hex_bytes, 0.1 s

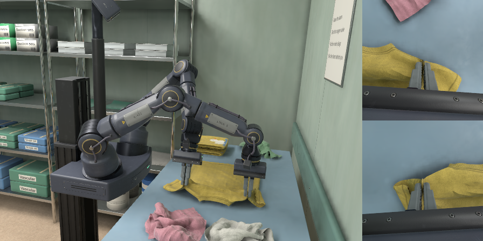R 261 516 1014, 0 100 0, -96 0 27, 4. L 30 515 1088, -10 93 -36, -96 1 28, 4. Base. Camera 1409, 1 24 97, 100 -3 0

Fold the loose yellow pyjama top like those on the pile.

8418287FD800800800F1684A828820800800800F0D800800800
